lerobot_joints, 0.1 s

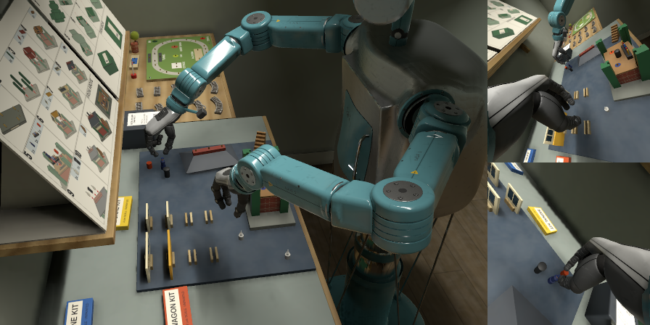R joints 89 40 -100 81 61 -41 41, 629 -210 71, 4 1 -100, 96 26 4, 4, tips 15 33 123, 16 62 124, 6 43 72. L joints 104 58 -105 114 95 -41 -7, 467 164 162, 3 -5 -100, -50 86 -6, 25, tips 15 -27 124, 22 -67 125, 5 -67 126. Torso joints 327. Base. Camera 562 1007 915, -12 -80 -60, -99 15 -1
{"right_j1.pos": 88.9, "right_j2.pos": 39.7, "right_j3.pos": -100.2, "right_j4.pos": 80.8, "right_j5.pos": 60.9, "right_j6.pos": -41.3, "right_j7.pos": 41.4, "right_grip.pos": 4, "right_thumb_x.pos": 15.3, "right_thumb_y.pos": 33.3, "right_thumb_z.pos": 122.9, "right_index_x.pos": 16.0, "right_index_y.pos": 61.6, "right_index_z.pos": 124.0, "right_middle_x.pos": 6.4, "right_middle_y.pos": 43.4, "right_middle_z.pos": 72.3, "left_j1.pos": 104.5, "left_j2.pos": 58.0, "left_j3.pos": -105.0, "left_j4.pos": 114.0, "left_j5.pos": 95.2, "left_j6.pos": -40.6, "left_j7.pos": -7.0, "left_grip.pos": 26, "left_thumb_x.pos": 15.2, "left_thumb_y.pos": -26.7, "left_thumb_z.pos": 124.4, "left_index_x.pos": 21.6, "left_index_y.pos": -66.8, "left_index_z.pos": 125.0, "left_middle_x.pos": 4.6, "left_middle_y.pos": -66.8, "left_middle_z.pos": 125.6, "t1.pos": 327.0, "forward.pos": 0.0, "left.pos": 0.0, "turn_left.pos": 0.0}

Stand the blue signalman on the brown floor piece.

{"right_j1.pos": 88.9, "right_j2.pos": 39.6, "right_j3.pos": -100.2, "right_j4.pos": 80.6, "right_j5.pos": 61.0, "right_j6.pos": -41.4, "right_j7.pos": 41.3, "right_grip.pos": 14, "right_thumb_x.pos": 14.7, "right_thumb_y.pos": 26.5, "right_thumb_z.pos": 124.3, "right_index_x.pos": 14.9, "right_index_y.pos": 66.8, "right_index_z.pos": 125.2, "right_middle_x.pos": 6.3, "right_middle_y.pos": 43.5, "right_middle_z.pos": 74.4, "left_j1.pos": 104.5, "left_j2.pos": 58.0, "left_j3.pos": -105.1, "left_j4.pos": 114.0, "left_j5.pos": 95.2, "left_j6.pos": -40.7, "left_j7.pos": -6.9, "left_grip.pos": 26, "left_thumb_x.pos": 15.3, "left_thumb_y.pos": -26.5, "left_thumb_z.pos": 124.4, "left_index_x.pos": 21.6, "left_index_y.pos": -66.9, "left_index_z.pos": 125.0, "left_middle_x.pos": 4.6, "left_middle_y.pos": -66.8, "left_middle_z.pos": 125.6, "t1.pos": 327.1, "forward.pos": -0.1, "left.pos": 0.0, "turn_left.pos": 0.0}
